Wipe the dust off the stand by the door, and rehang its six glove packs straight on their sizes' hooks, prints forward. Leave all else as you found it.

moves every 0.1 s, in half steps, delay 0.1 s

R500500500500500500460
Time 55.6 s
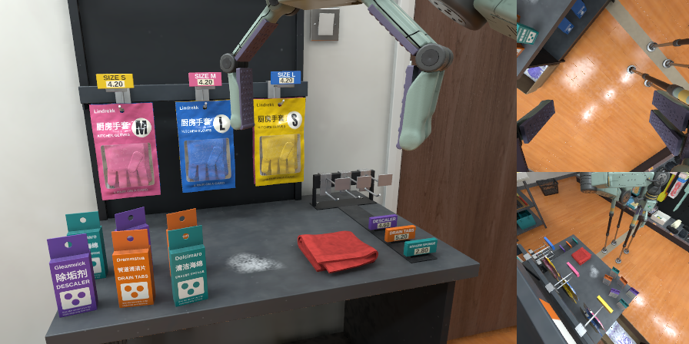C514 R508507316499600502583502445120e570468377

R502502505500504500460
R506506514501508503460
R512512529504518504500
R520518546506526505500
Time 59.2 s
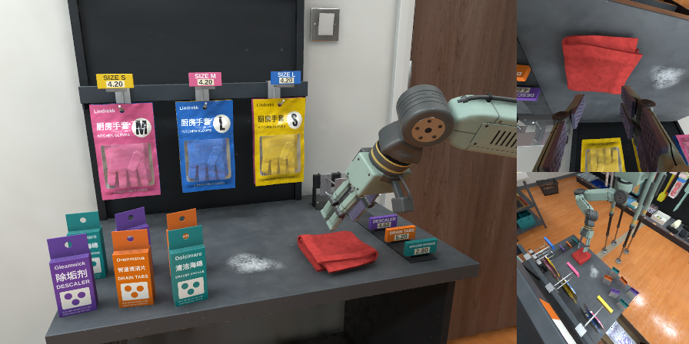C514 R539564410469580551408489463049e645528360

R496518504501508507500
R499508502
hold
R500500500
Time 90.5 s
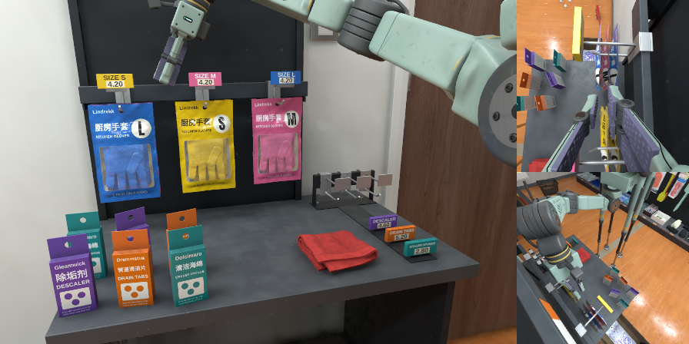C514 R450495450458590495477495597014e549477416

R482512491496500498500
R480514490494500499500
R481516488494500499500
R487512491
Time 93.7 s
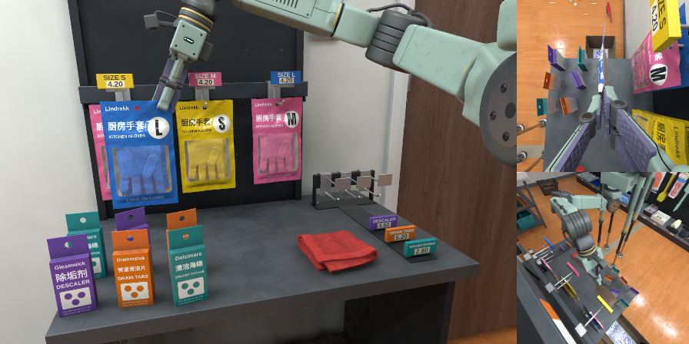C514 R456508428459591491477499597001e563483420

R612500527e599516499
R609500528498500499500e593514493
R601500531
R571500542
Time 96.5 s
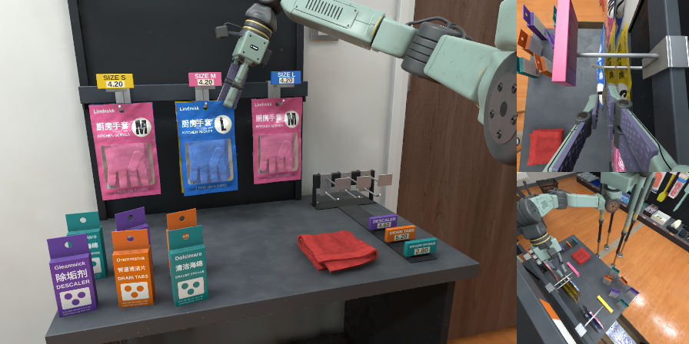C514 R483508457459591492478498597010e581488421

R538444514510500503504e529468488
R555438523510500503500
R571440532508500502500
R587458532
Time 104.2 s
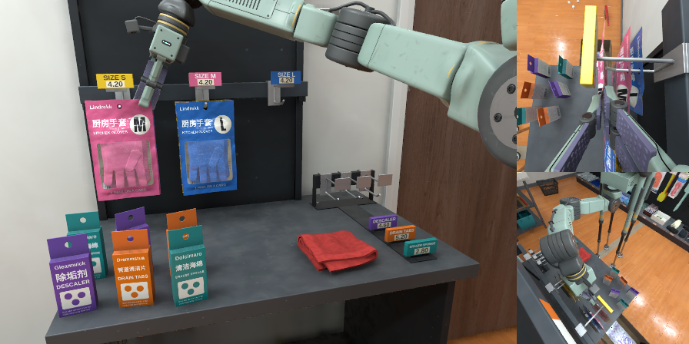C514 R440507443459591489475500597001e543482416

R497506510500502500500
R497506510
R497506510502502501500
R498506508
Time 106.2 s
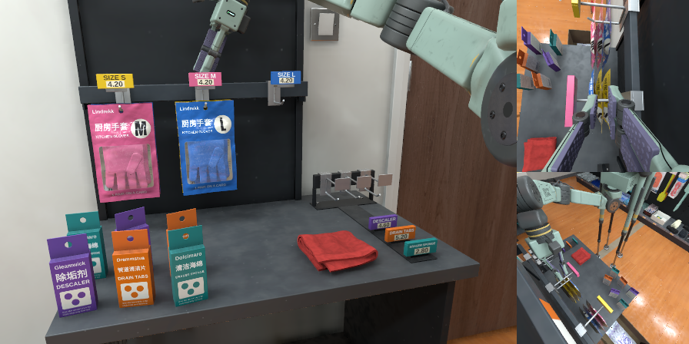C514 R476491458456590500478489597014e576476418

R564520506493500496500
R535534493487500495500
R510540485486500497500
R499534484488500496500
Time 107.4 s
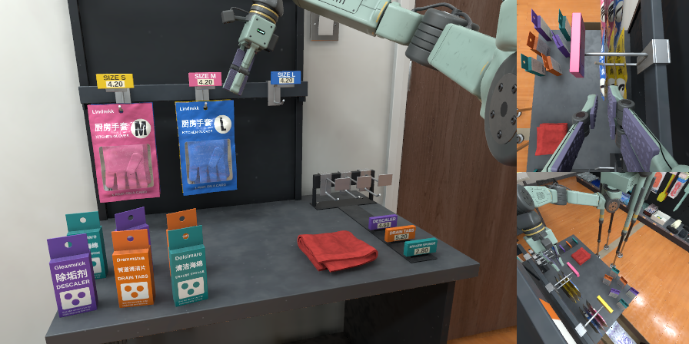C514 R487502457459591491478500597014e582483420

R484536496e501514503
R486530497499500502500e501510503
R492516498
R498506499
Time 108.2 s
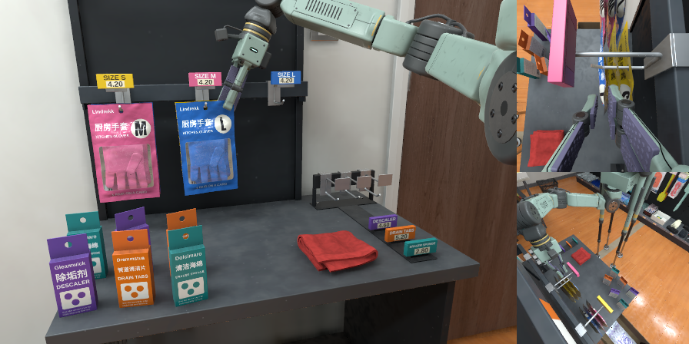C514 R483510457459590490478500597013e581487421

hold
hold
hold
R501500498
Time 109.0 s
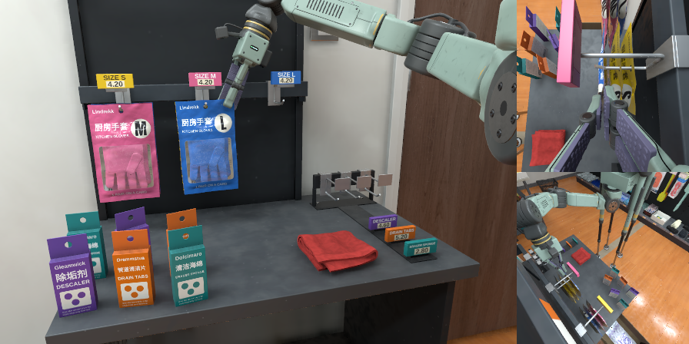C514 R483509455458590490478500597001e582487421

R514494440
R523496422e550498489
R540498429e559496485
R558498451e564506483
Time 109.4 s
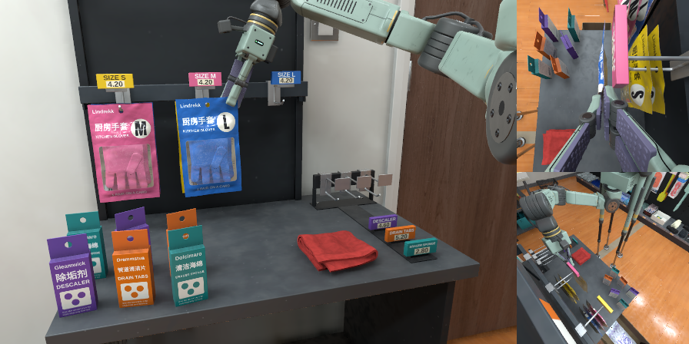C514 R486508443459591491478500598001e590486419

R581498485e571514480
R599500512e575518475
R608500525e572522473
R612500527e572522469
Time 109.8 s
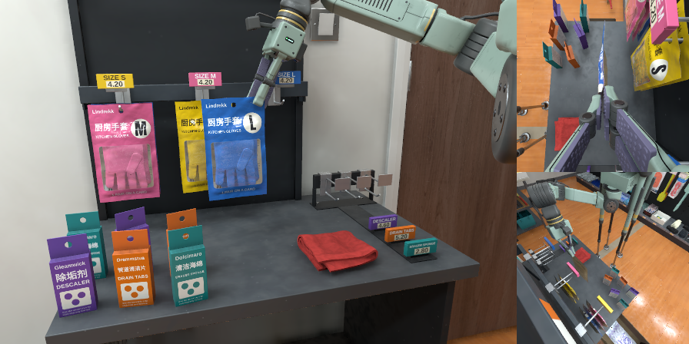C514 R503507438458590491478500597001e605489415

R610500526e566518466
R602500529e556516468
R571500540e529508483
R541500552
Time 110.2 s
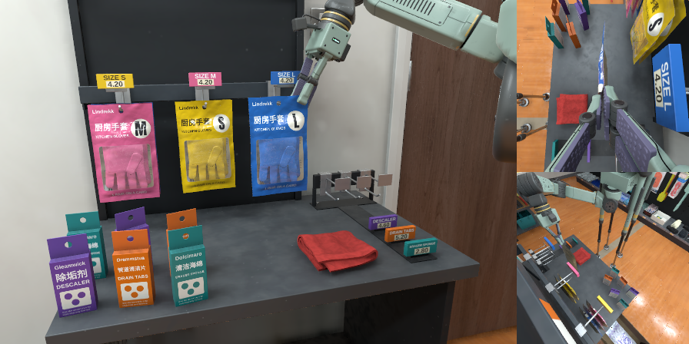C514 R526507444458590490478500597001e620493408

R508500564501498498500
R485500566
R482500554501498498500
R488502537502496501500
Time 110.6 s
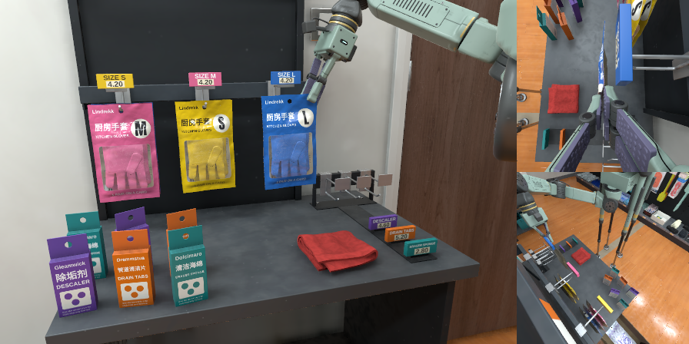C514 R530507457459591489476501597001e615493410

R493500519
R496500507
hold
hold
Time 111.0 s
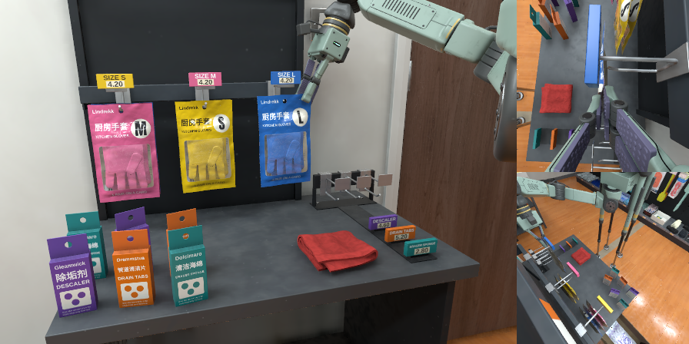C514 R528508462459591489475500597001e612492413

R498500508
R495500513
R494504517500502500500
R496508516
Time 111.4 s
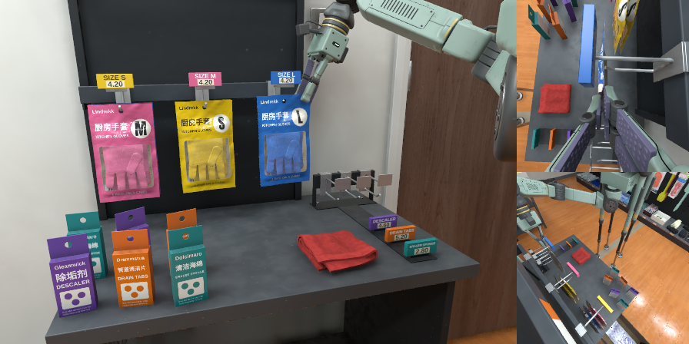C514 R528508463459590489475500597001e610492413

R495508518500502500500
R496508521500502500500
R495504524502502501500e489492504
R494502526504502502500
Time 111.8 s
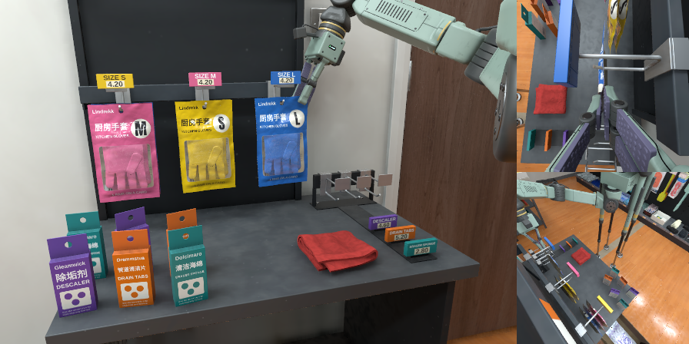C514 R527510468459591490476500597001e607492414

R494500521508502502500
R495502518513502502500
R496500516514500503500
R498500517513500505500
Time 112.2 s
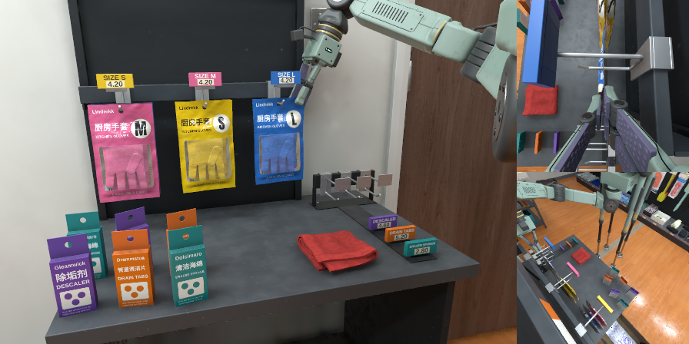C514 R525510472458591495477495597001e607492415

R497500514513500505500
R497502510510500503510
R499500506506500501504
R501498503
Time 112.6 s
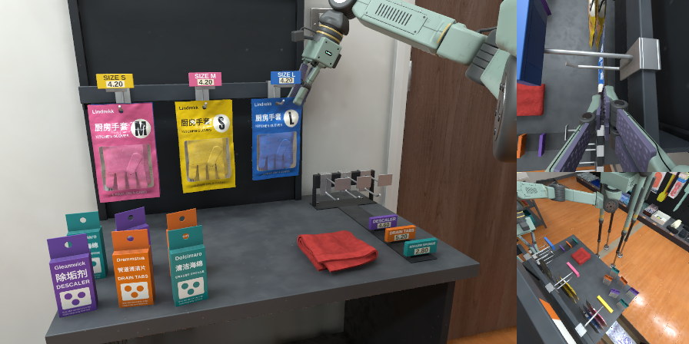C514 R525510475456590503477485596004e609493414

R506488501
R513474497
R521456495498500499500
R526444493498500499504
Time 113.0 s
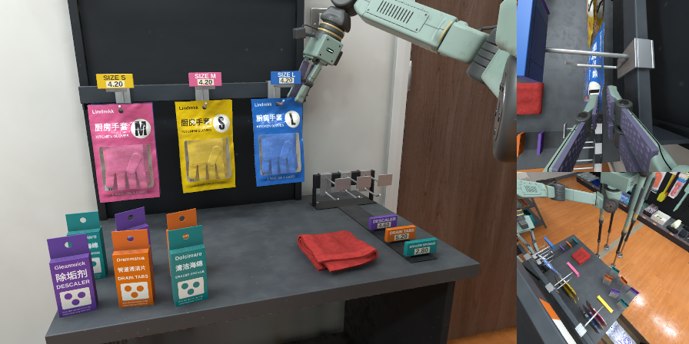C514 R526507475456589504477484596010e609492414

R522438487494500499500e497460492
R513438479492500498500
R487454478494500499500
R457476478496500498500
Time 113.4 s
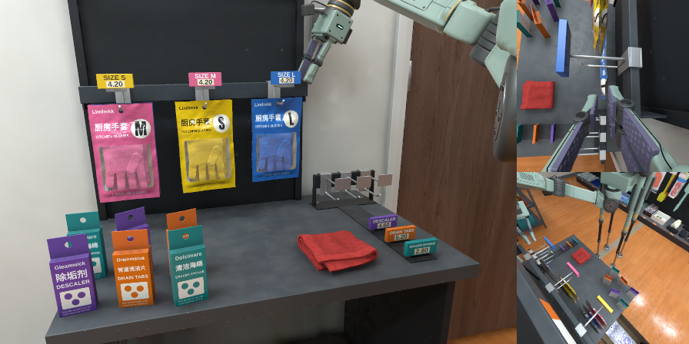C514 R530494472456590501477488597014e608484412

R426492478
R406498477e453488514
R400502476e447488516
R402504477e446490513
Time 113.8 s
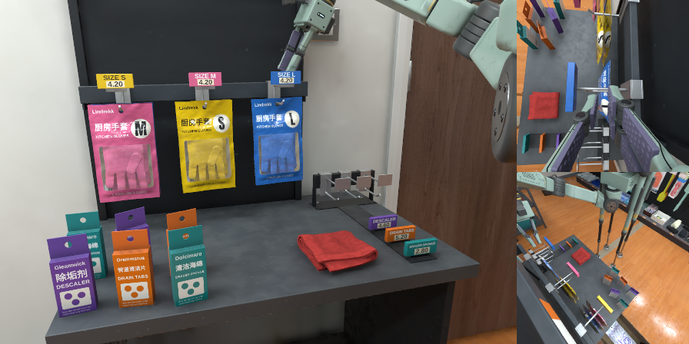C514 R516491468457590500477490597014e600481415

R412510480499500502500
R422518481497500501500
R434526485496500500500
R442532486
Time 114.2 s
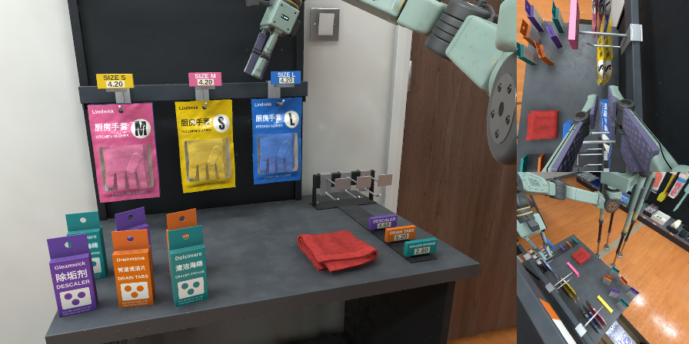C514 R497493463457590499477491597014e589480418

R458528490497500501500
R471522492
R486512497
R496504498500500500500
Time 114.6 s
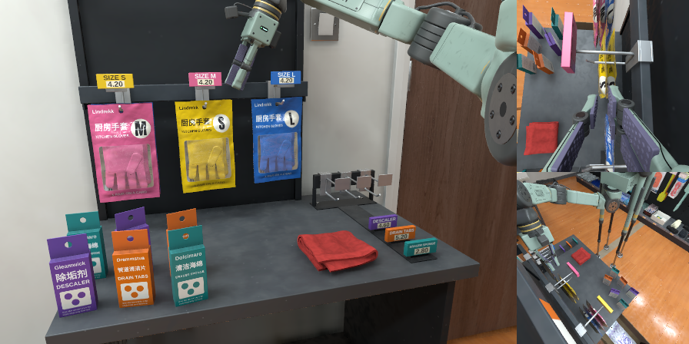C514 R487500461457590496477493597014e582483420

R500500500e504492497
hold
hold
hold
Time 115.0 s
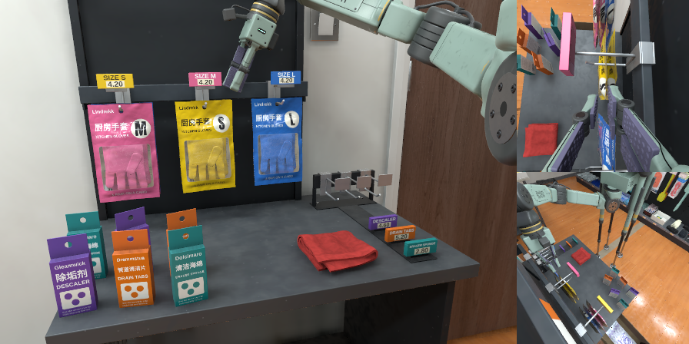C514 R487500461457590497477493597014e583482420

hold
hold
hold
hold
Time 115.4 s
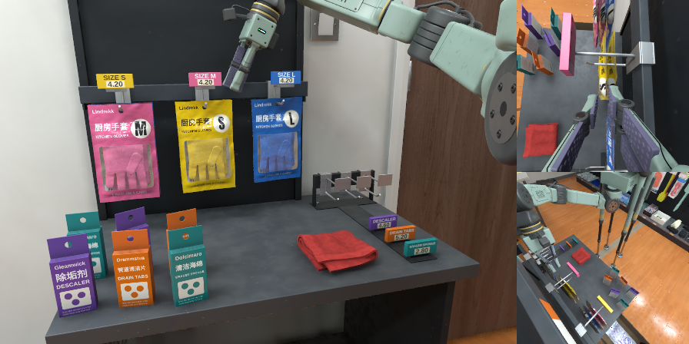C514 R487500461457590497477493597014e583482420

hold
hold
hold
R494510504
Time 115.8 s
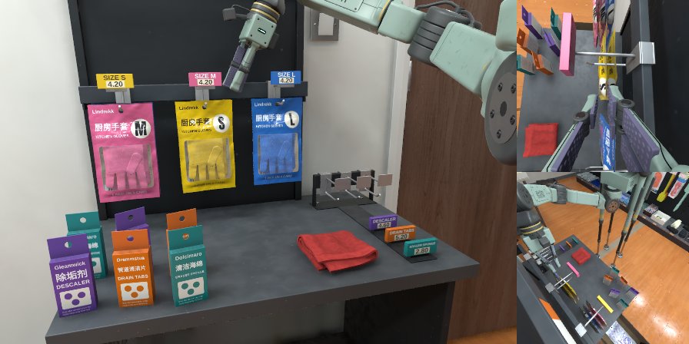C514 R487500461457590497477493597014e583482420

R487522507498500499500
R484534505
R484538501496500498500
R485534499
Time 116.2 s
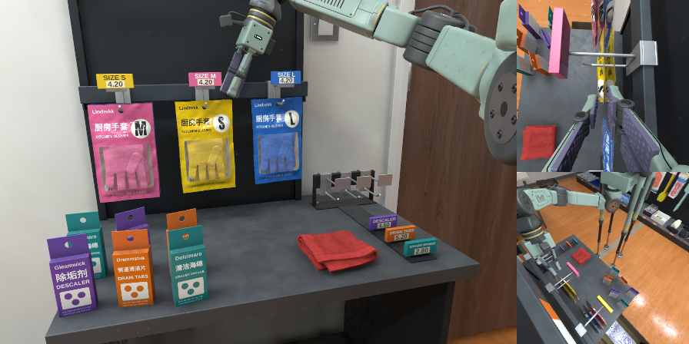C514 R485504462458590496477494597014e581484420

R485528499497500501500
R492518498
hold
hold
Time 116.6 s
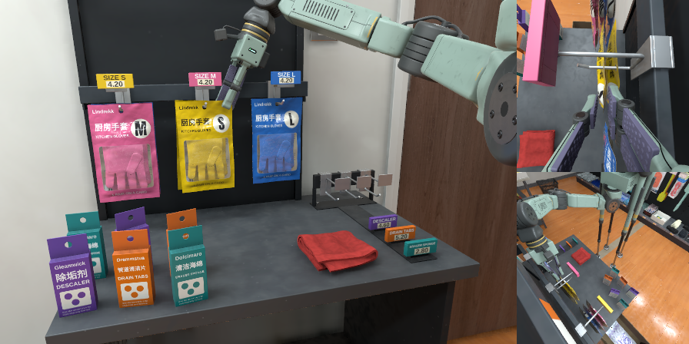C514 R482510461458590494477496597014e579488421

R500500500500500500486
hold
hold
hold
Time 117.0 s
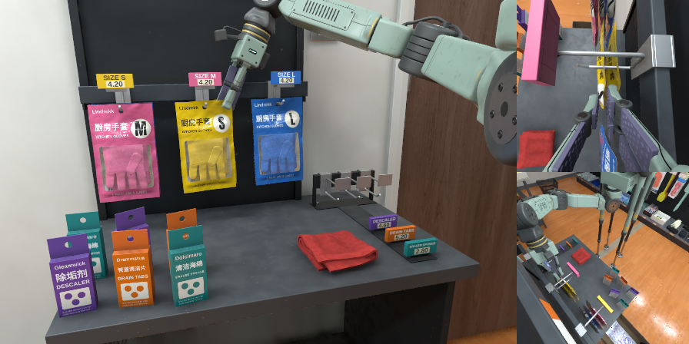C514 R482510461458590494477496597007e579488421

hold
hold
R501498498498500499500
R502496487496500498500
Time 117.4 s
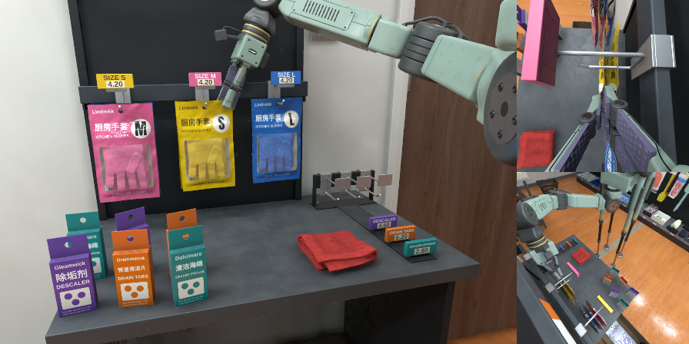C514 R482510461458590494477496597001e579488421

R505496476495500497500
R508492471
R509490469496500500500
R507488468e521492495
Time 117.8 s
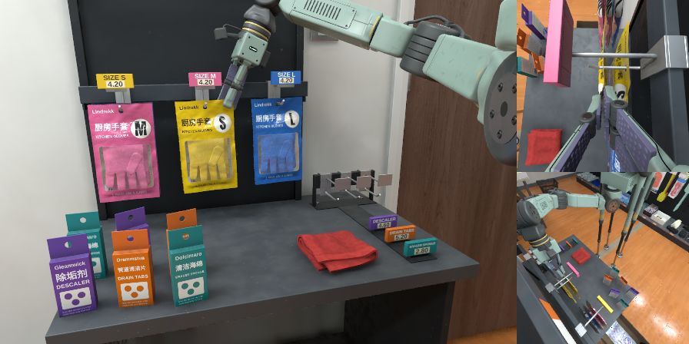C514 R483509457459591491477499597001e581488421

R509490464
R516494441
R523496422
R540498429e561502486
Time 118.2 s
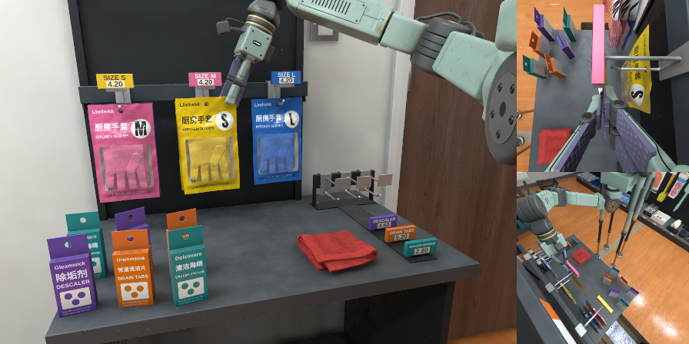C514 R485508448459591490477500597001e587487420

R558498451
R581500487
R601500513
R609500524e581520469
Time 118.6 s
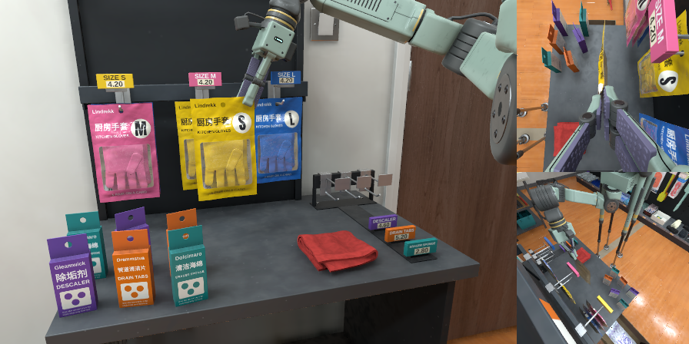C514 R497507437459591491477499597001e601488417

R612500527e575516466
R607500527e566516466
R600502528
R571500540
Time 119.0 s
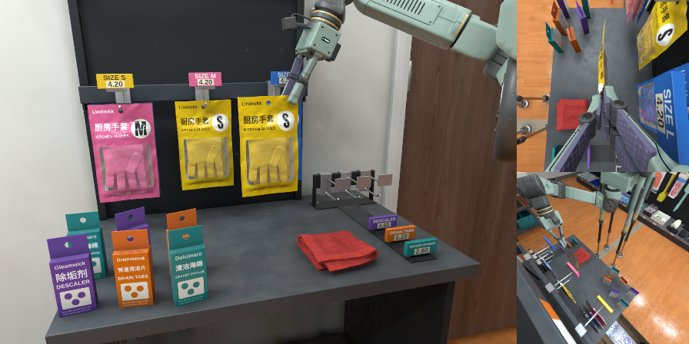C514 R521507443458590490477500597001e617493410

R537500552
R506502564
R487502565
R482500554502496501500
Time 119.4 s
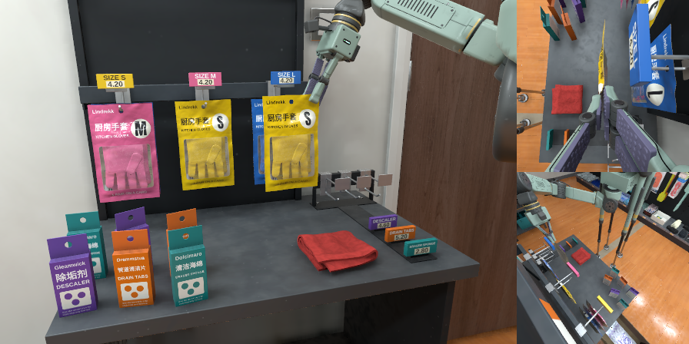C514 R531508453459590489477501597001e618494409

R485500539
R493500519502498501500
hold
R500498500
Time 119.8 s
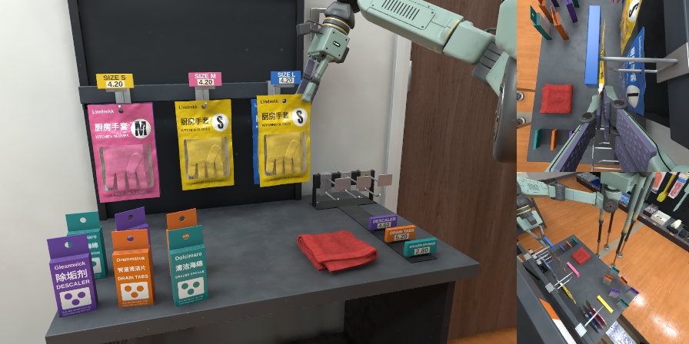C514 R528508462459590489475500597001e611493413

hold
hold
R500500500
hold
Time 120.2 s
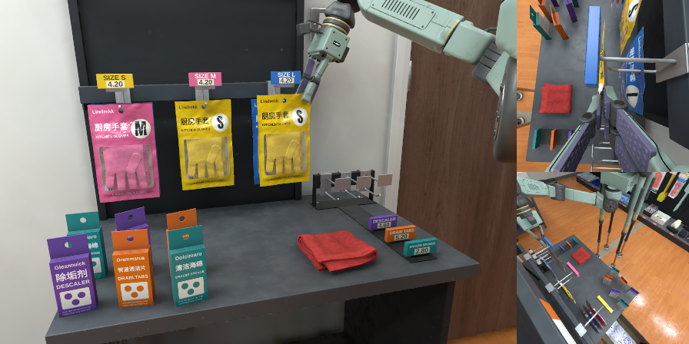C514 R528507462459590489475500597001e611493413

hold
R498500508
R497502514e492488503
R496504516500502500500e491492504
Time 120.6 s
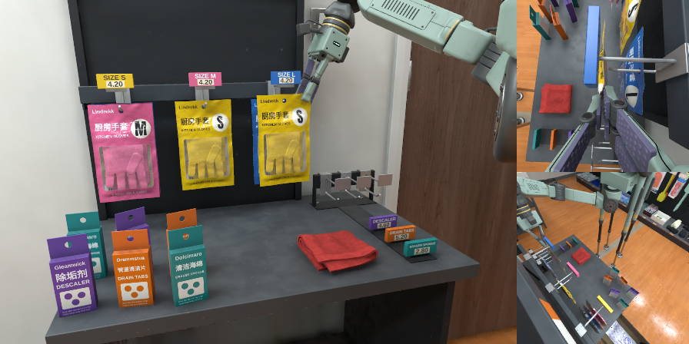C514 R528507462459590489475500597001e611493413

R496506516e490500506
R495508515500502500500e491502504
R496508516
R497504514500502500500
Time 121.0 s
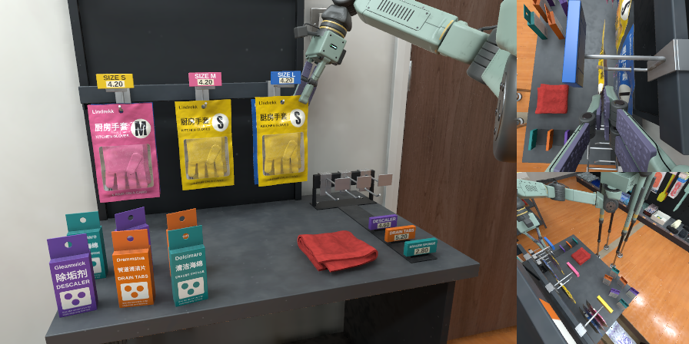C514 R527509466459591489476501597001e608492414

R497502514
R495502513502502501500
R495502513
R498502513
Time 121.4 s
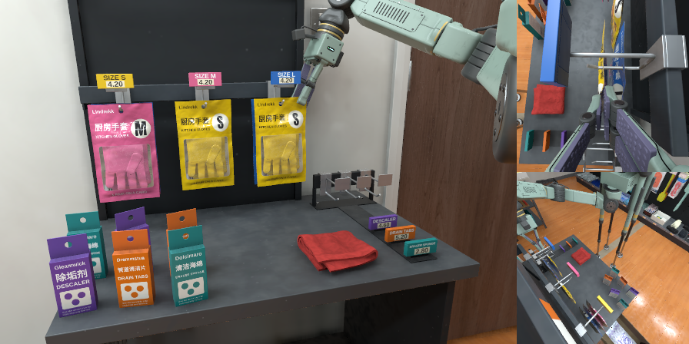C514 R526510469459591490477500597001e607492415

R499502511500500500510
R498500508500500500504
R501498503
R506486501503500499500
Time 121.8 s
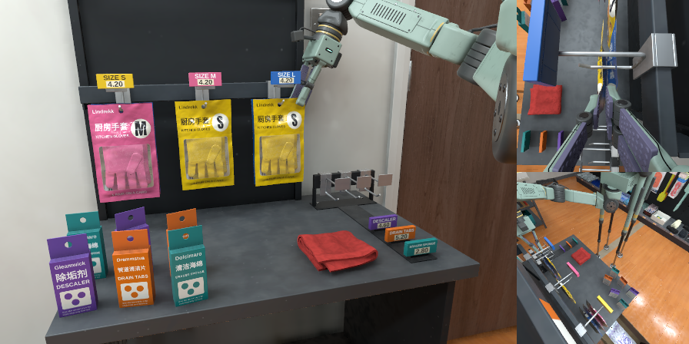C514 R526510471459590490477500597010e605492415

R512472504506500501500
R518454505510500503500
R523444503510500503504
R521438499510500503500e511466488
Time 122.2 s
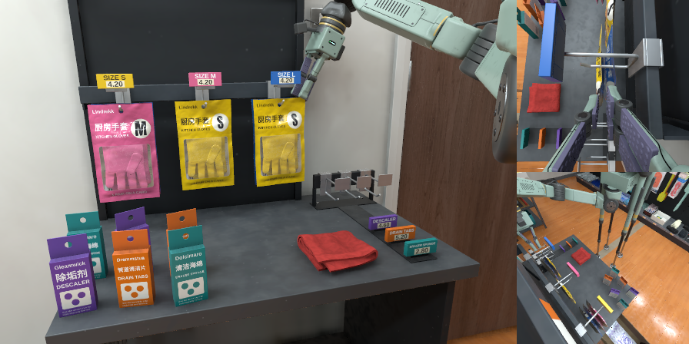C514 R529503472458590495477495597010e607488414

R510438494508500502500e506462487
R481456488
R452478485502500501500
R424494482
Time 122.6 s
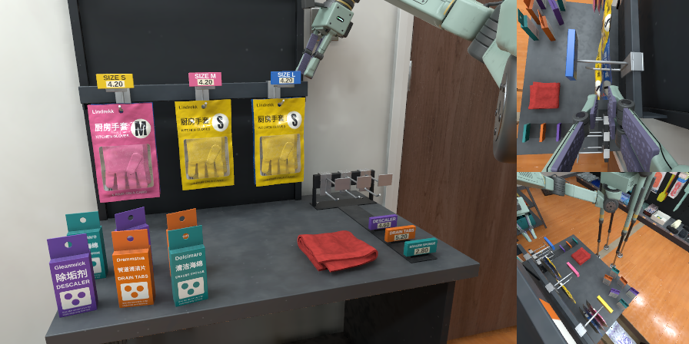C514 R529492471457590499477490597014e607483413

R408498478
R398500476e444486517
R401504479e444486514
R411510485504500500500
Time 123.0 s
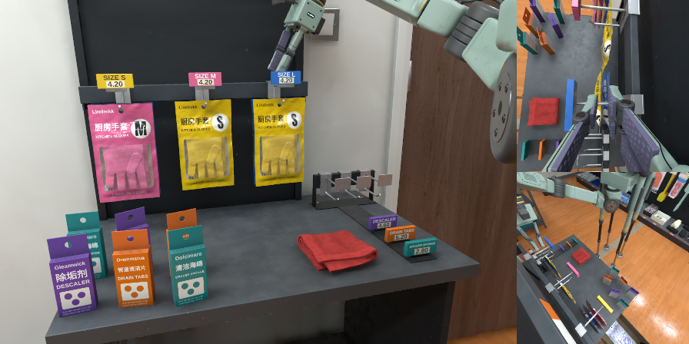C514 R508491466457590499477490597014e594480417

R423520488506500501500
R433528495510502503500
R442532500509502504500
R457526501509500504500
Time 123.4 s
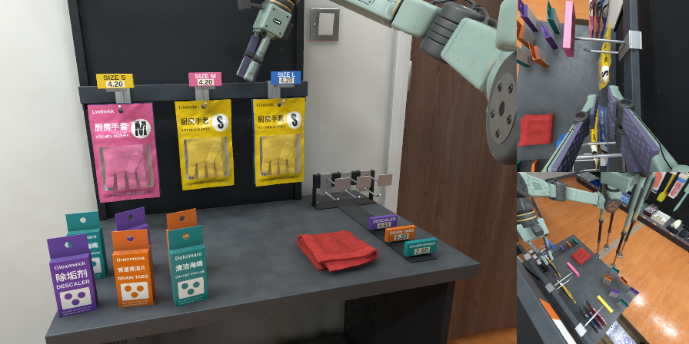C514 R493495464456590503478486596014e588481419

R469522500
R484512501504500502500e497500501
hold
hold
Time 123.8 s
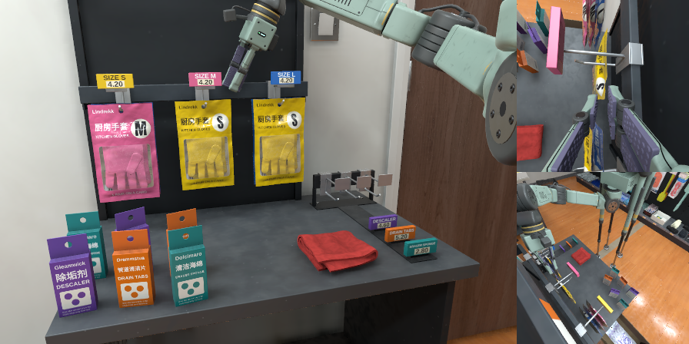C514 R486500464455589507478481596014e585483420

hold
R495512502
R488524501503500499500
R483534503
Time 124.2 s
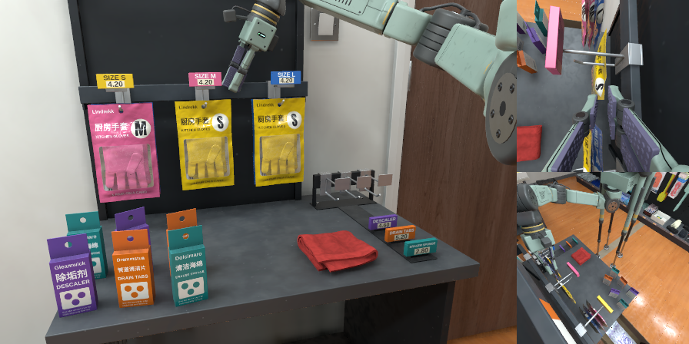C514 R486501464455589508478481596014e585484420

R480536504502500501500
R483536503502500501500
R487528503
R493516501502500501500
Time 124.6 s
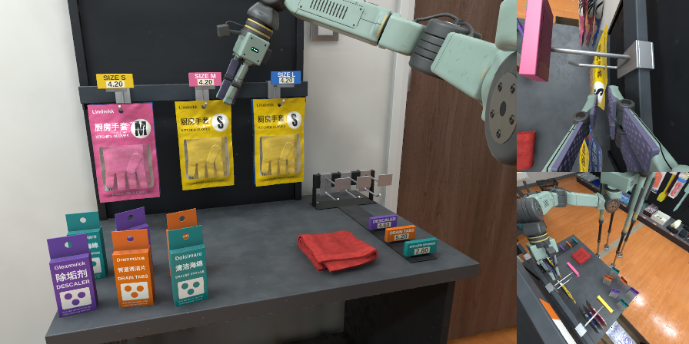C514 R482508465454589509478479595014e584487421

hold
hold
R502500501500500500486
hold
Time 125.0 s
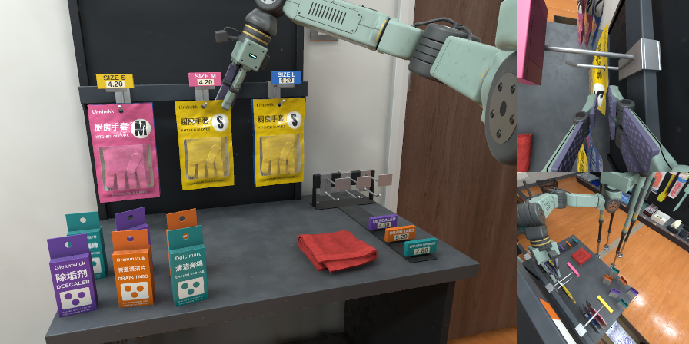C514 R481510465454588510478478595014e584489421

R500500500
hold
hold
hold
